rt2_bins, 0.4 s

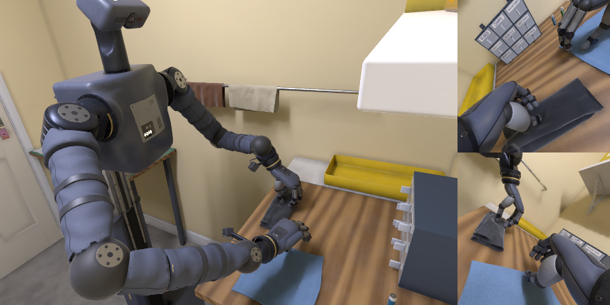R 551 -41 176, 29 50 -82, 41 71 57, 29, tips 14 25 124, 21 69 125, 4 69 125, -13 70 122, -27 71 110. L 510 146 170, -2 0 -100, -98 21 2, 16, tips 15 -31 125, 21 -62 125, 4 -62 125, -13 -63 122, -28 -65 110. Base. Camera 608 -653 768, -32 84 -44, 95 31 -8

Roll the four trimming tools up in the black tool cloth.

0 128 128 128 128 128 128 177 128 128 128 128 128 128 128 128 128 128 128 128 128 128 128 124 129 128 128 126 128 182 128 132 128 128 123 128 128 123 128 128 124 128 128 124 128 128 128 128
